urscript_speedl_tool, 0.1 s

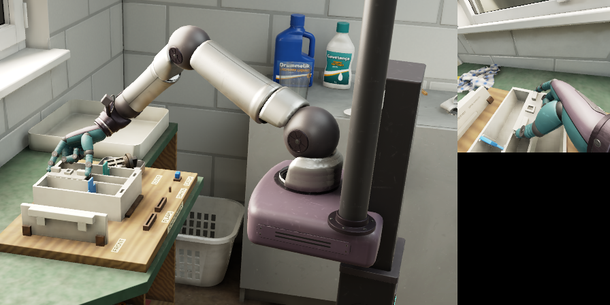R -380 715 1547, -12 74 -67, -99 -1 16, 61, tips 22 -4 125, 18 99 126, 7 45 62, -10 43 56, -22 42 51. Base. Camera 819, 2 39 92, 100 -4 0

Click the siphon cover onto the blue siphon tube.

speedl(in_tool([0.044, 0.010, -0.073, -0.06, 0.01, -0.06]), a=5)
rq_move(133)
set_thumb([0.000, 0.000, 0.000])
set_index([0.000, 0.000, 0.000])
set_middle([0.000, 0.000, 0.000])
set_ring([0.000, 0.000, 0.000])
set_little([0.000, 0.000, 0.000])
set_base([0.000, 0.000, 0.00])
